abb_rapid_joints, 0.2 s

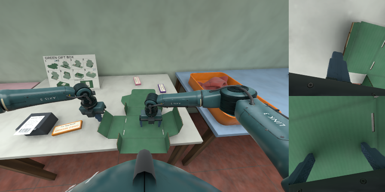R joints 79 17 -105 88 -100 71 -106, 443 -36 15, 1 0 -100, 1 -100 0, 98. L joints 90 55 -109 103 -92 68 -131, 444 258 72, 1 -7 -100, 1 -100 7, 0. Torso joints 386. Base. Head 0 41. Camera 111 0 542, 75 0 -66, 0 -100 0
T_ROB_R: MoveAbsJ [79.5,17.2,-105.5,88.1,-100.4,71.2,-106.4], vmax, fine, tool0;
T_ROB_R: g_MoveTo 97.9;
T_ROB_L: MoveAbsJ [90.2,55.1,-109.2,103.2,-91.7,68.4,-131.5], vmax, fine, tool0;
T_ROB_L: g_MoveTo 0.0;
Set_torso [386.2];
Set_base [0.0,0.0,0.0];
Set_head [0.1,41.3];

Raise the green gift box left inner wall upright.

T_ROB_R: MoveAbsJ [78.4,16.9,-106.1,87.1,-100.9,70.3,-106.6], vmax, fine, tool0;
T_ROB_R: g_MoveTo 98.4;
T_ROB_L: MoveAbsJ [86.4,57.6,-106.1,101.4,-84.7,62.1,-138.8], vmax, fine, tool0;
Set_torso [384.9];
Set_base [0.1,-0.2,0.0];
